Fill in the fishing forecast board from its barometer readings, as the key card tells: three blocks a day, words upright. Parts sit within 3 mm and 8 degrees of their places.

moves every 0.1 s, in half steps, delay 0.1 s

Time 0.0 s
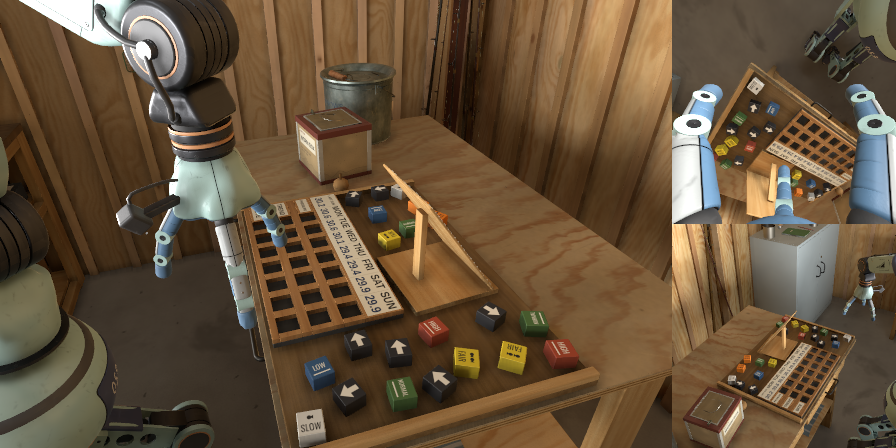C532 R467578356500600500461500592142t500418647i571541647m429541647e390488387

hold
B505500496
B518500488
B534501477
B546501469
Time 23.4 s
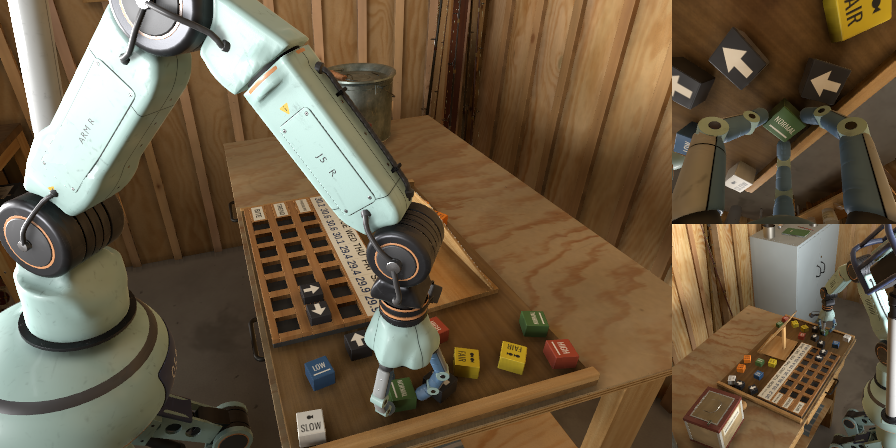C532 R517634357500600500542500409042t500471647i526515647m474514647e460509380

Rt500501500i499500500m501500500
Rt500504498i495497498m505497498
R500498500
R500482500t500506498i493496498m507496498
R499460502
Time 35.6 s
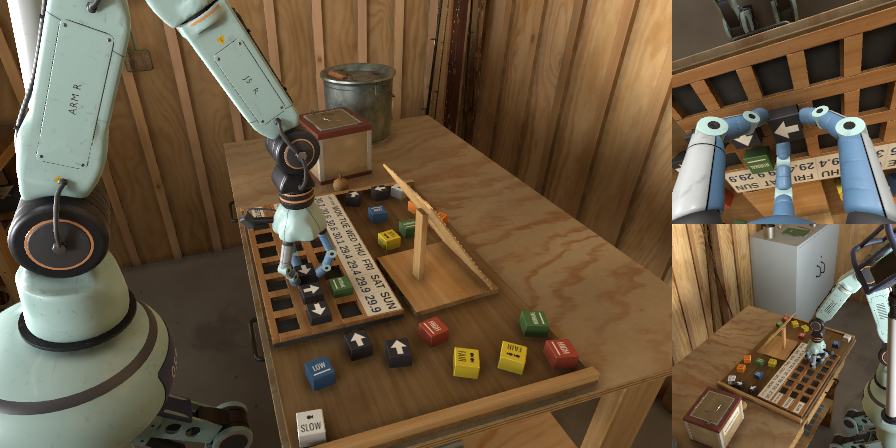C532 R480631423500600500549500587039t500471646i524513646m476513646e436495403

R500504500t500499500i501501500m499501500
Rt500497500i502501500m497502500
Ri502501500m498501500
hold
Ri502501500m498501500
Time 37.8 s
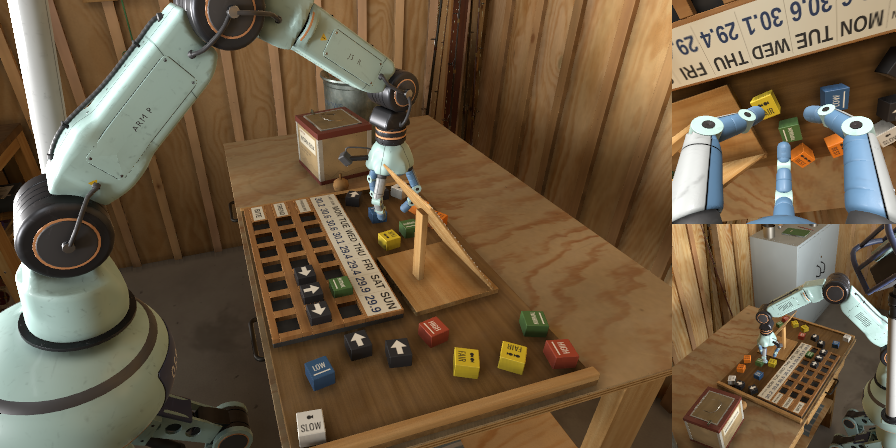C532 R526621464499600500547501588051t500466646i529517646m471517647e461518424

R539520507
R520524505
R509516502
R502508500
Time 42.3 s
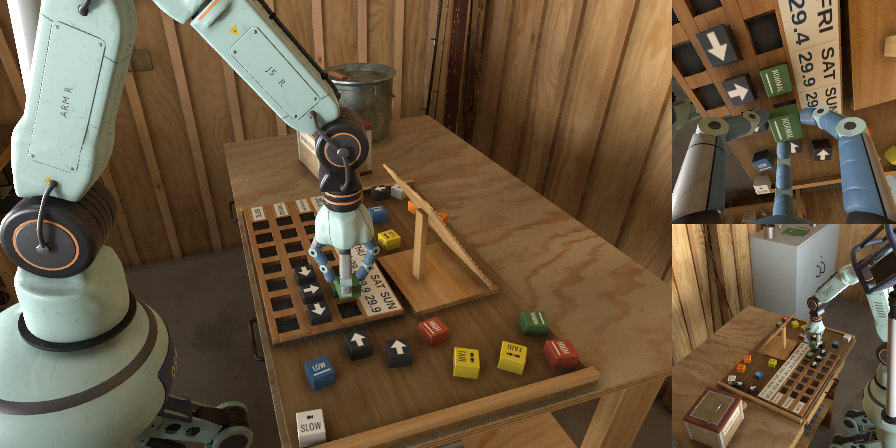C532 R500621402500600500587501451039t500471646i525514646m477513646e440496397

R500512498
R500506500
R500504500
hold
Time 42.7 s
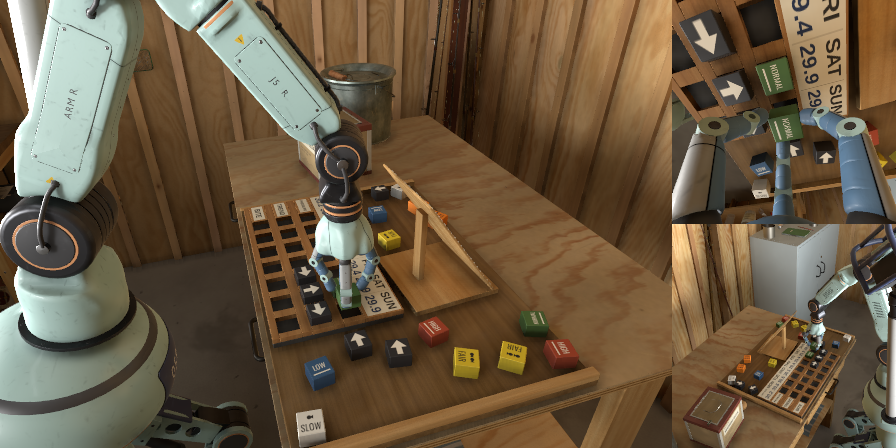C532 R499624401500600500587500451039t500471647i524514646m476513647e442497397

hold
hold
R502506500500498500500
R502512500500496500500
R502514500
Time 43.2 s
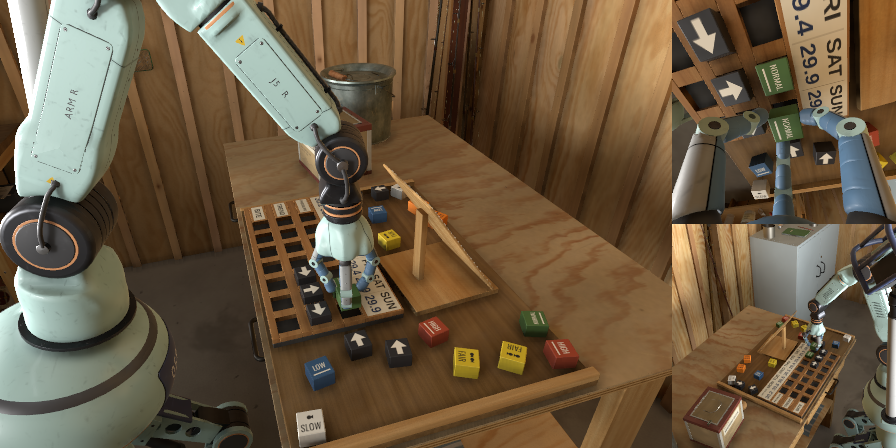C532 R500625401500600500587500451039t500471647i524514646m476513647e442497398

R500516500500498500500
R500516500
R500516500
R500516500
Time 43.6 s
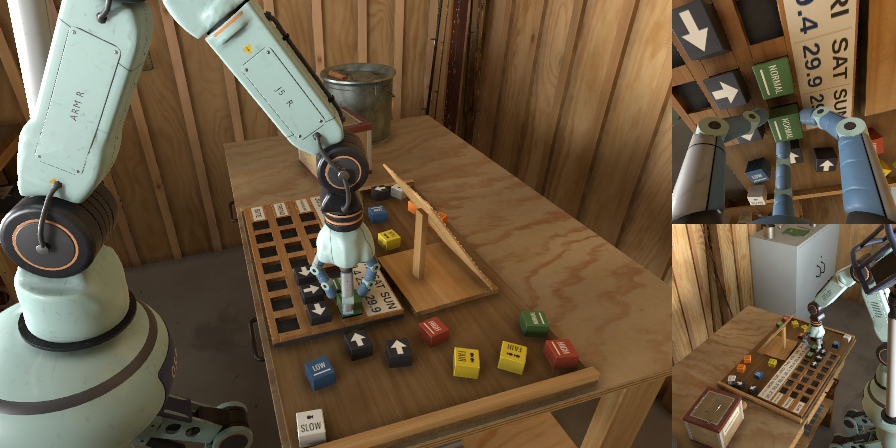C532 R500629401500600500588500453039t500471647i524514646m476513647e445498398

R500514500t500503499i498498499m503499499
R500508500t500501500i499499500m501500500
R500504500t500499500i501501500m499501500
Rt500496500i503502500m497501500
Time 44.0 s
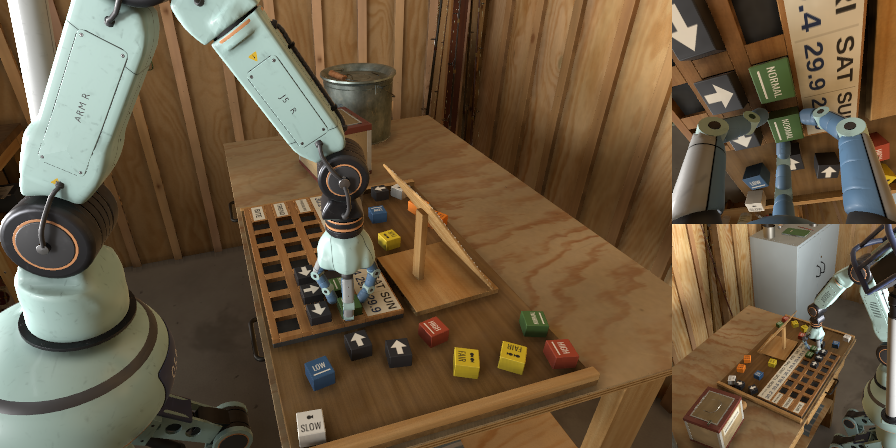C532 R500631401500600500588500453039t500471646i524514646m476513647e447499398

Rm497501500
hold
Rt500499500i501500500m498502500
R500496500t500501500
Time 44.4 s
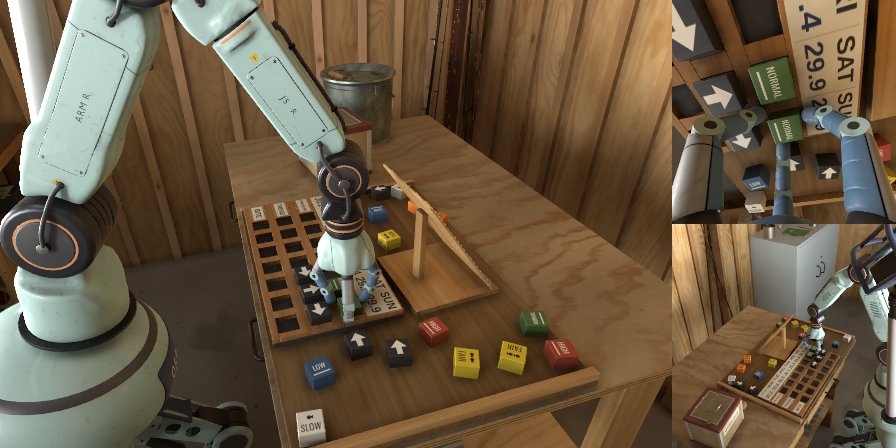C532 R500632401500600500588500453046t500468647i527516646m474514647e447500398

R501480498t500501500
R507462494500496500500
R531454478500478500500
R562456459500458500500t500498500i502501500m498501500
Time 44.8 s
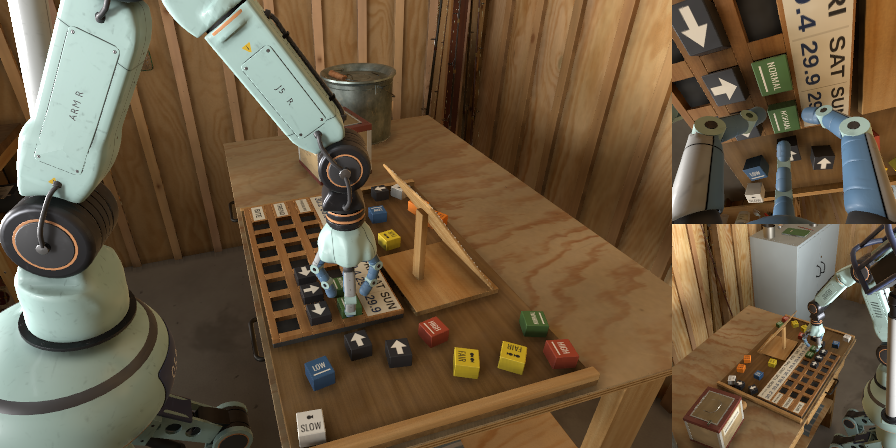C532 R501626400500600500590500456047t500468646i527516646m472516647e444498397

R583474446500442502500
R590492440500440500500t500498500
R593498437500452500500
R593500437500466500500
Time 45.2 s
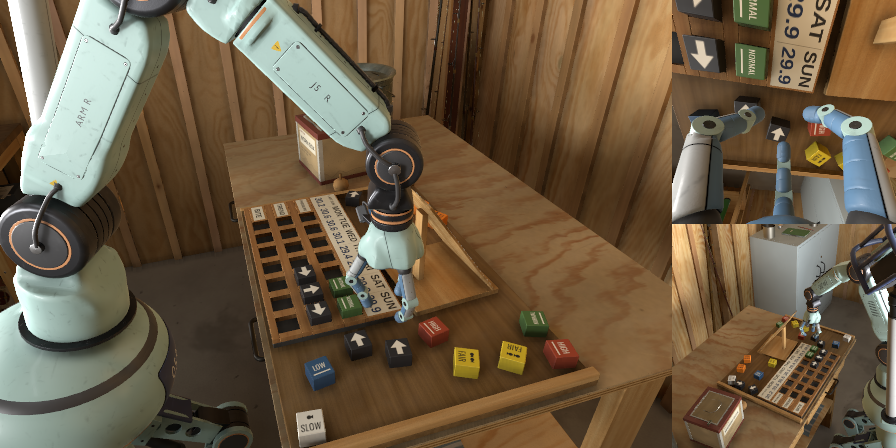C532 R519621388500600500600500495051t500466646i529517646m471517647e451502394

R590504440500482498500
R587506443
R571510453
R553516464
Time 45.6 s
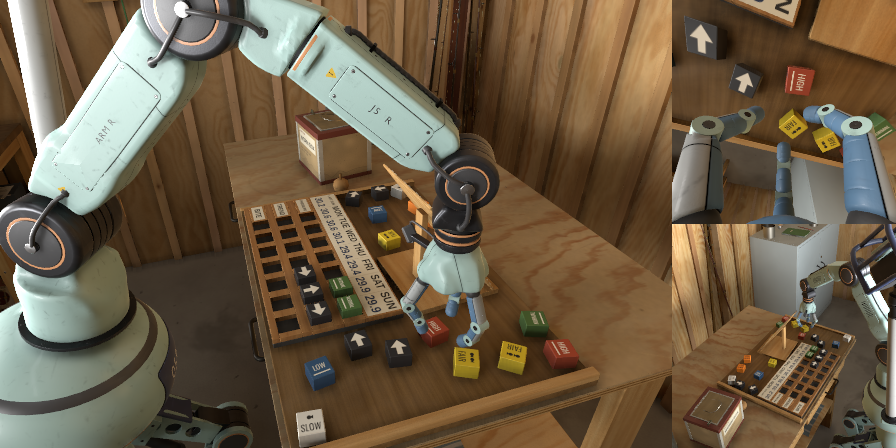C532 R536622376499600501600501506051t500466646i529517646m471517647e464512388

R533520477
R518522489
R507516496
R501508498
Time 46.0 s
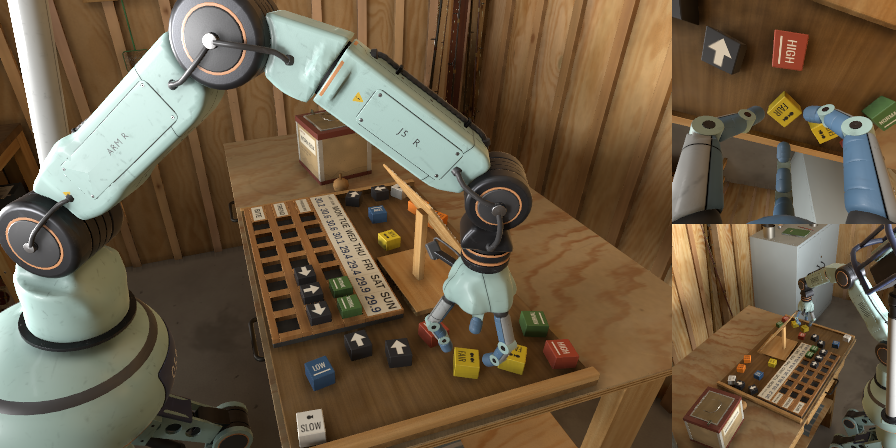C532 R545626370500600500600500506051t500466646i529517646m471517647e471519385

hold
hold
hold
R502506500
R501512498
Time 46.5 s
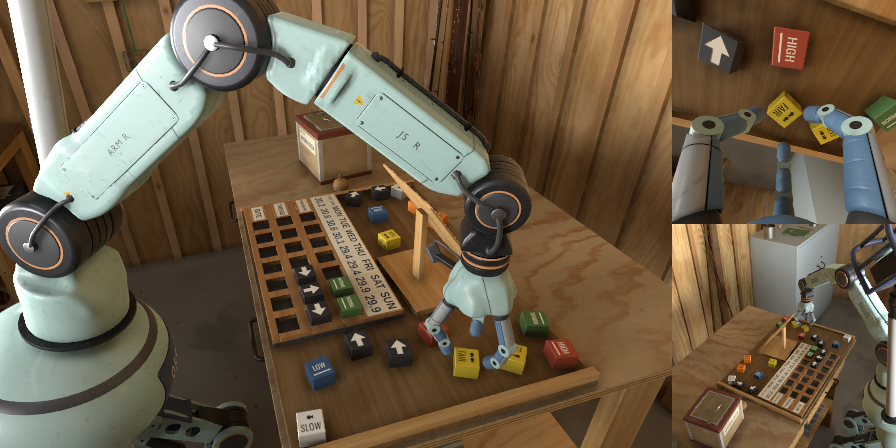C532 R545627370500600500600500506051t500466646i529517646m471517647e471520385

R501520498
R500524498
R500526500
R500522500t500505500i496498500m505497500
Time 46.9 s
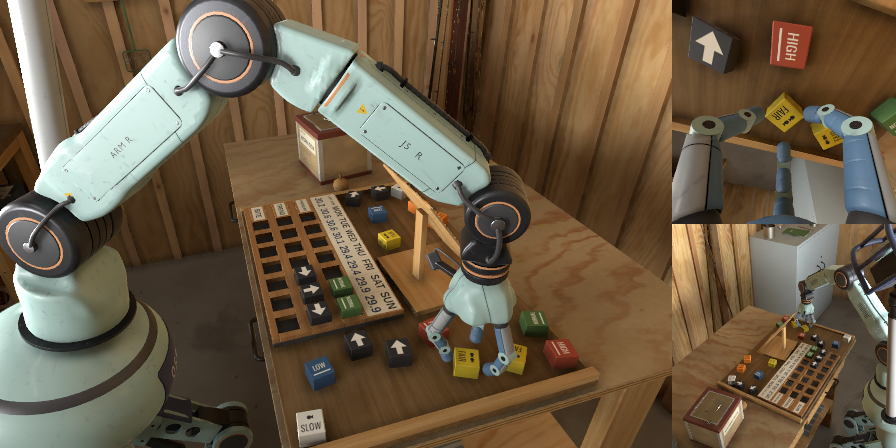C532 R545631370500600500600500506051t500466646i529517646m471517647e473521384

R500516500
R500508500t500505500i496498500
Rt500505500i496498500m505497500
Rt500505500i496497500m505497500
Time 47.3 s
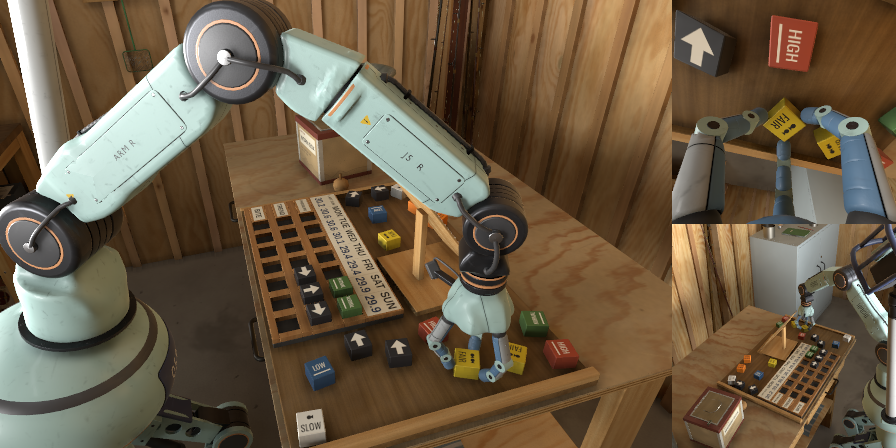C532 R545634370500600500600500506042t500471646i526515646m475514647e474523384

R500500500t500501499i499499499m502499499
Rt500503498i495497498m505497497
R500498500
R500480500
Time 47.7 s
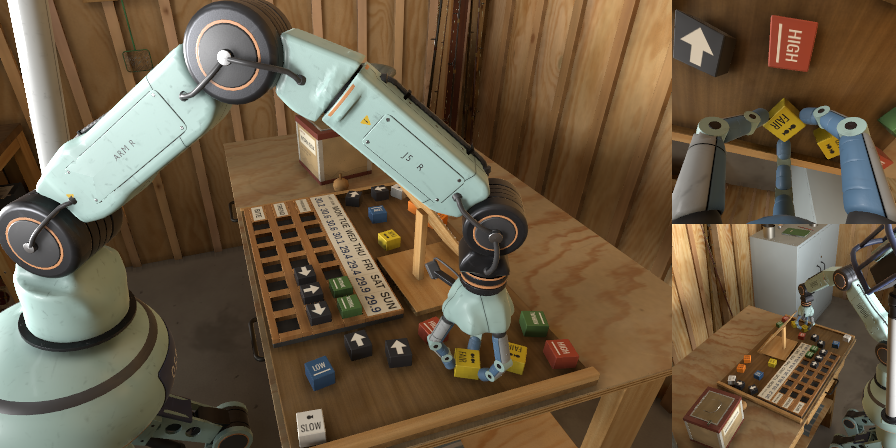C532 R545634370500600500600500506040t500472646i525514646m476514646e474523384

R496458501
R479438507500498500500m504498499
R458430515500494500500
R430448524500488500500
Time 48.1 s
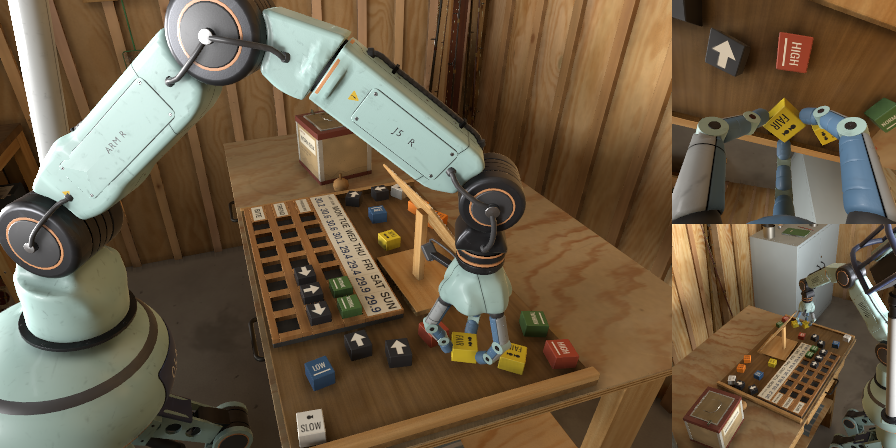C532 R542624371500600500600500507040t500472646i525514646m476514646e470518385

R407474530500482500500
R395490533500478502500
R393498535499476502500
R395500535499478502500
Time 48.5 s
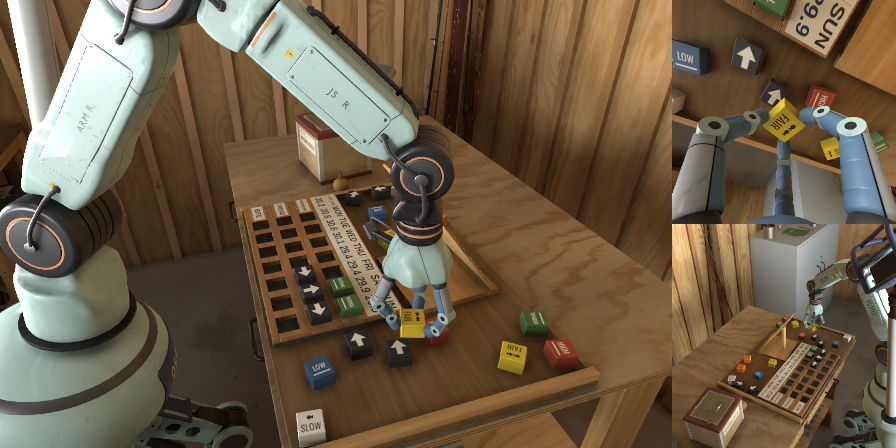C532 R521619377501600500598499521040t500472646i525514646m476514646e455504389

R395500535500478502500
R395500535500478502500
R393500533500478502500
R397502533500478502500
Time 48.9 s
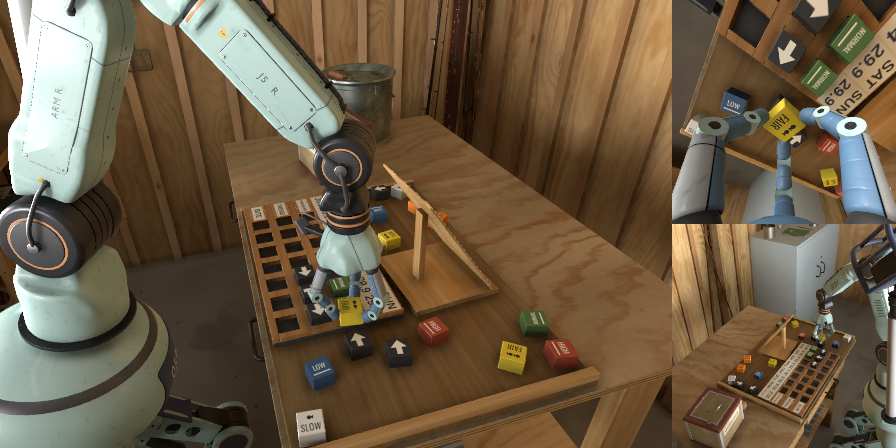C532 R498619385500600499593500538040t500472646i525514646m476514646e439495393

R405504531500480502500
R420508527500484502500
R439512520500490502500
R464518511
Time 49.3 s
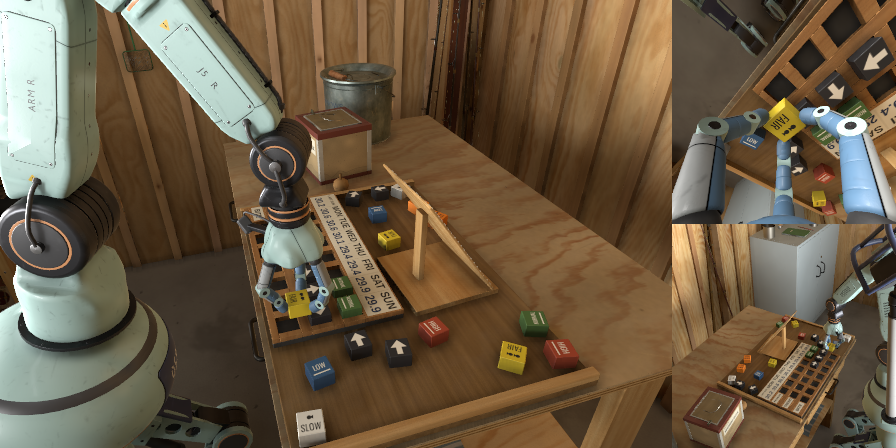C532 R479620391500600500587500550040t500472646i525514646m476514646e425490395

R479522507
R493520504
R498514500
R500508500
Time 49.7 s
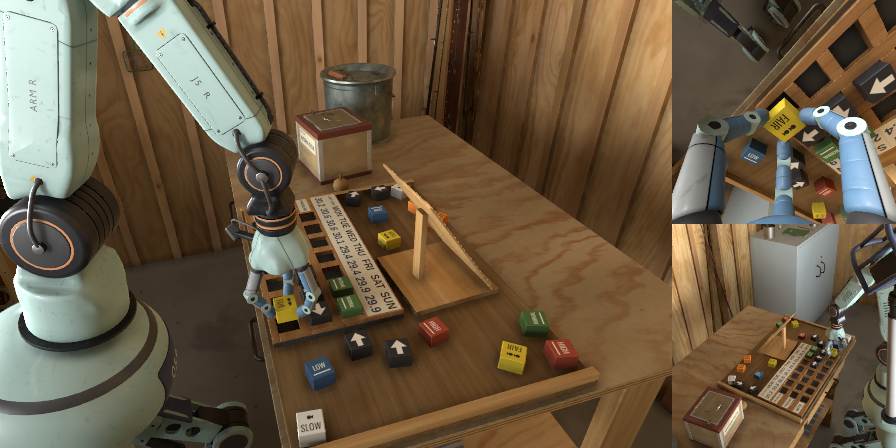C532 R475624393500600500586500551040t500472646i525514646m476514646e425490395

R500504500
hold
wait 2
R500506500
R500510500500498500500
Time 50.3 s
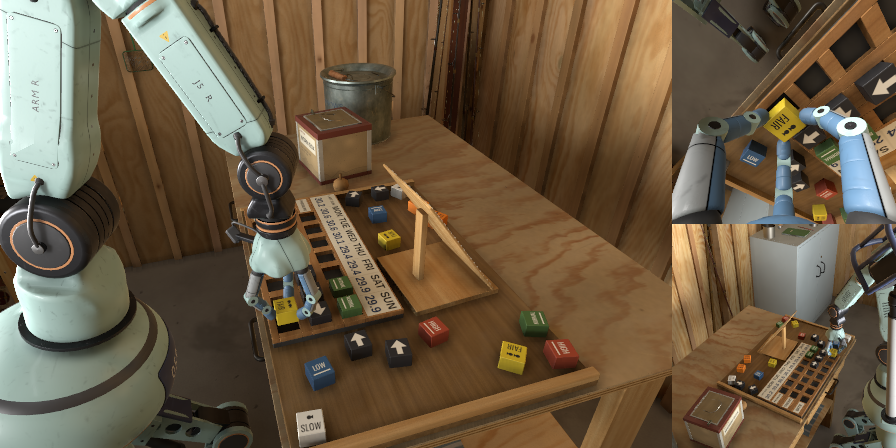C532 R475625393500600500586500551040t500472646i525514646m476514646e426490395

R502514500
R502516500
R500516500
R500516500i495499499m504497499
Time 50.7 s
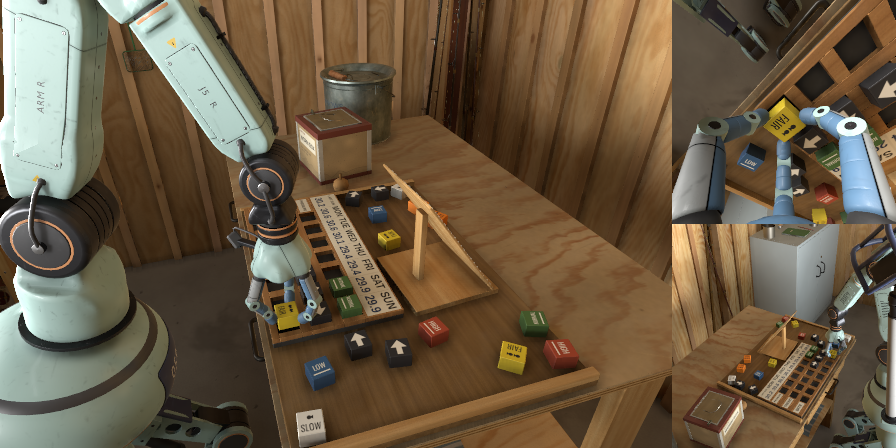C532 R475628393500600500586500551040t500472646i525514646m476514646e430491395

R500514500
R500512500t500502500i496499499m503498499
R500508500t500501500i499499500m501499500
R500504500t500499500i501500500m499501500
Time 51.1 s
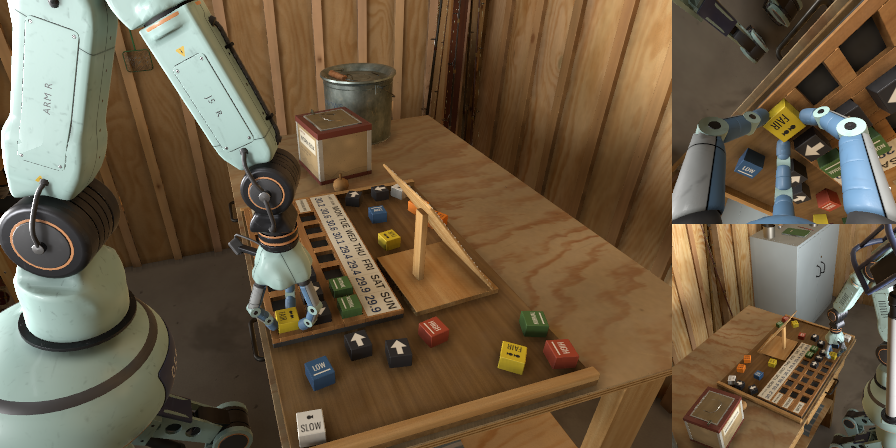C532 R475631393500600500586500551040t500472646i524515646m476513647e433493395

Rt500498500i503501500m498502500
hold
hold
Rt500499500m499501500
R500498500t500499500m499501500
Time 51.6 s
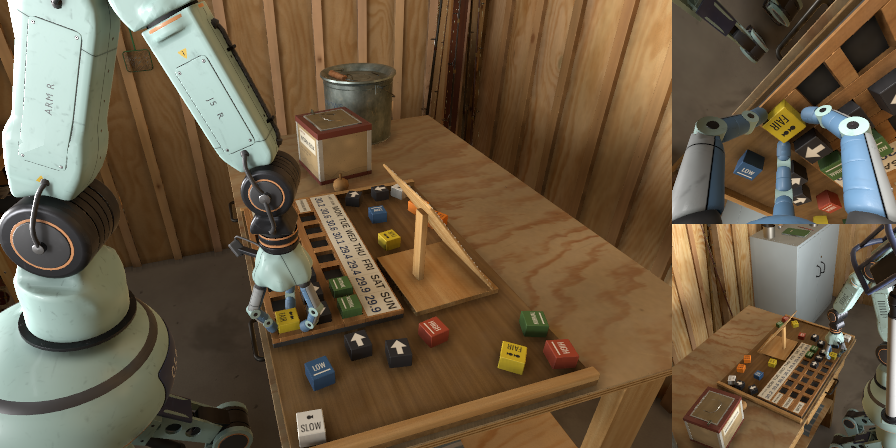C532 R475632393500600500586500551045t500470646i527515646m474515647e433493395

R500482498t500499500m499501500
R504464493t500499500
R517460469500494500500
R532466446500490500500t500497500i502501500m498501500
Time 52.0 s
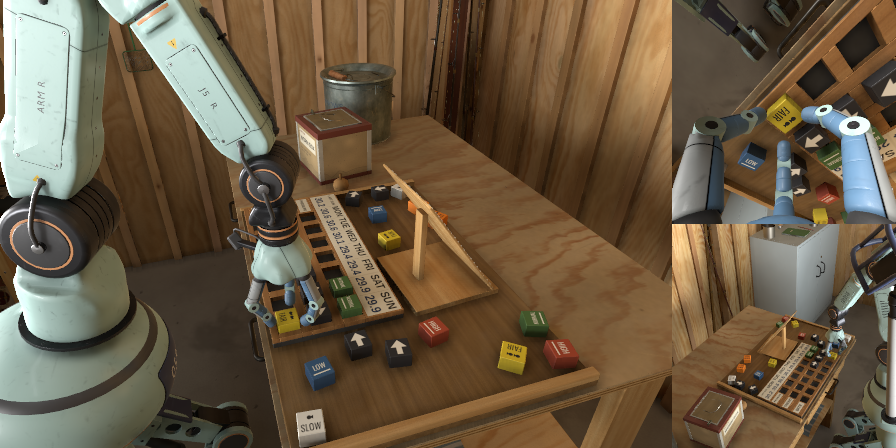C532 R475628392500600500586500551046t500469646i527515646m473516647e429491395

R533480442500490500500
R528492449500492500500
R527500454500490500500i501501500
R529502453498490499500
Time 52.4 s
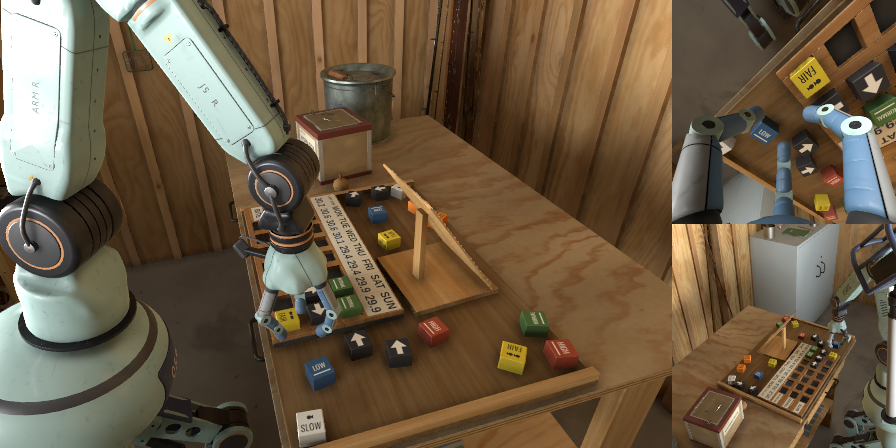C532 R482623380500600501581500558051t500466646i529516646m471517647e430491393

R529506451498492499500
R525510454500492500500
R518516466
R512520481
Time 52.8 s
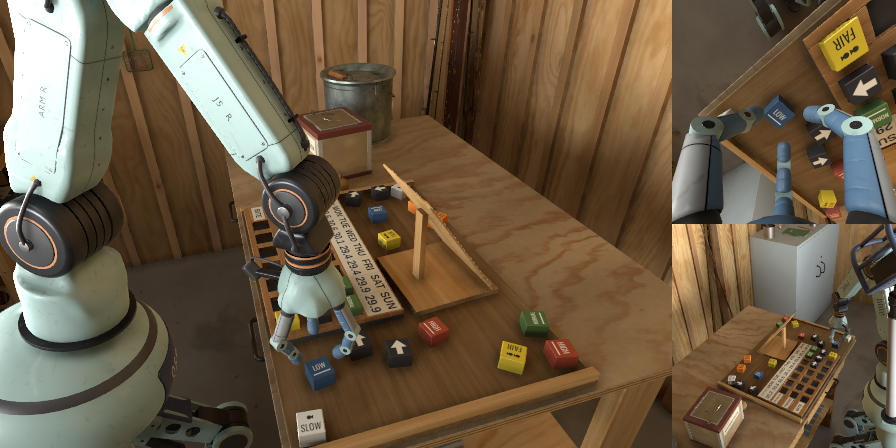C532 R488624370500600501577500563051t500466646i529517646m471517647e436494389

R504514493
R500506498
hold
R500500500
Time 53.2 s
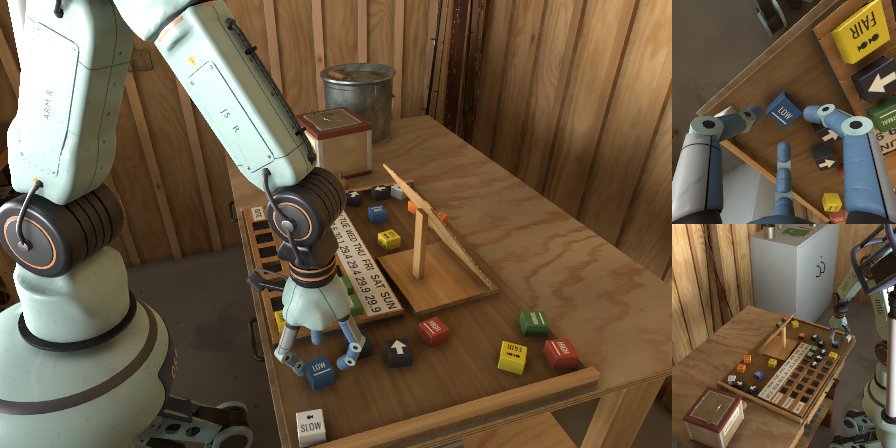C532 R489627368500600500577500563051t500466646i529517646m471517647e440495388

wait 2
R500506500
R502512500
R504518499
R502522500
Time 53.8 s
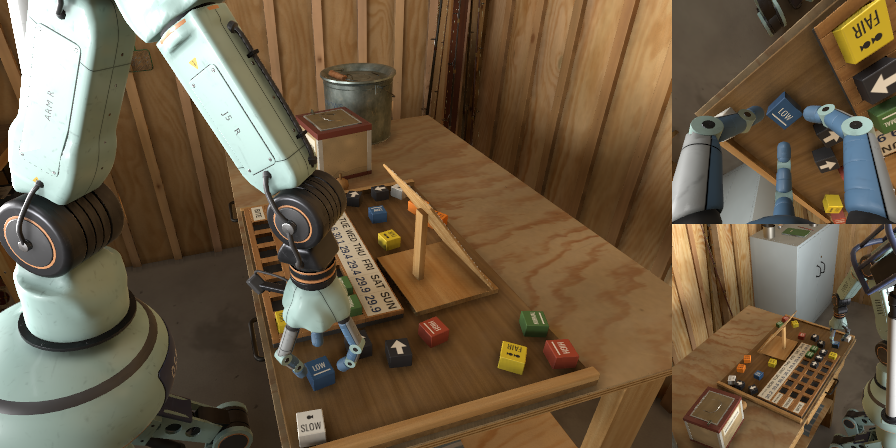C532 R489628368500600500577500563051t500466646i529517646m471517647e441496387

R500524500
R500522500t500505500i496498500m504497500
R500516500
R500508500i496498500m505497500
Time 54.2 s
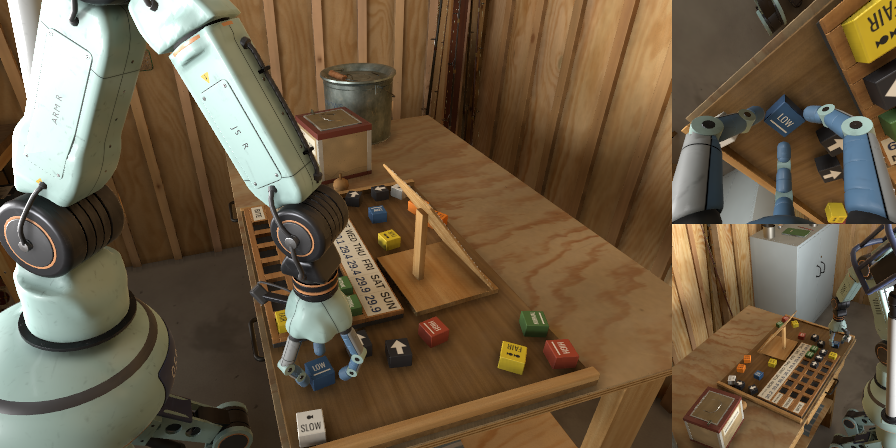C532 R490633368500600500578500563050t500467646i529517646m471517647e445498386

Rt500505500i496498500m505498500
Ri496498500m505498500
Rt500500501i500499500m501500500
Rt500502499i495497498m505497498
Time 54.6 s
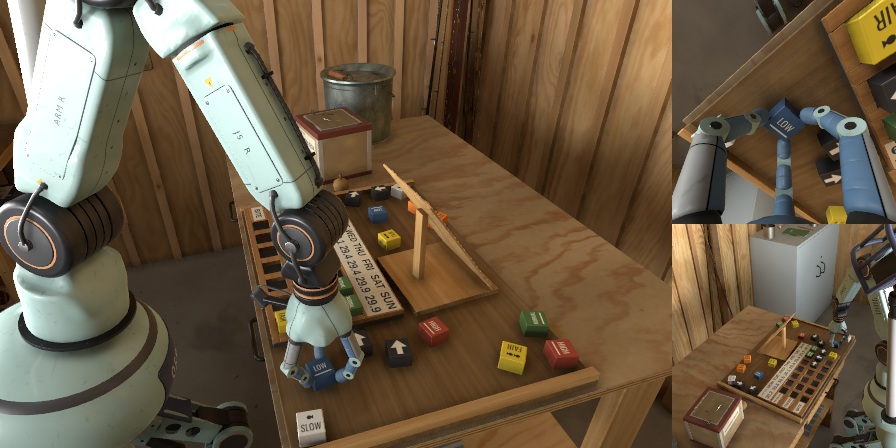C532 R490634368500600500577500563040t500472647i525515647m476514647e446499386

R500498500t500503498
R500480500t500505498i493497498m507496498
R501458504500502500500m506496498
R502438522500512500500
